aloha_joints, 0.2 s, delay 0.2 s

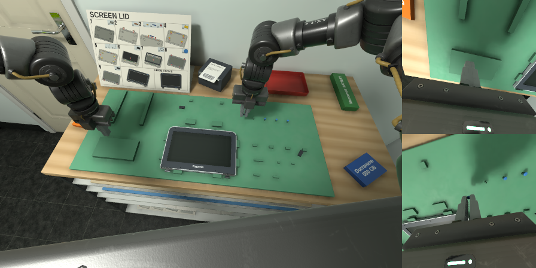R joints 97 25 -122 93 -61 5 -9, 545 -228 66, 0 0 -100, -23 -97 0, 6. L joints 103 32 -127 103 -58 4 -35, 512 273 84, 0 0 -100, -23 -97 0, 0. Torso joints 809. Base. Head -7 58. Camera 119 -9 631, 53 -7 -85, -13 -99 0
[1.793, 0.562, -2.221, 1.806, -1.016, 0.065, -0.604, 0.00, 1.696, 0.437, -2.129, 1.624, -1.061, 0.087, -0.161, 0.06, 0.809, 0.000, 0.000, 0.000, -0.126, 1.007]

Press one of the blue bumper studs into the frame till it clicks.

[1.791, 0.562, -2.221, 1.805, -1.014, 0.064, -0.604, 0.00, 1.661, 0.209, -2.069, 1.551, -1.093, 0.098, 0.006, 0.00, 0.810, 0.000, 0.000, 0.000, -0.123, 1.007]
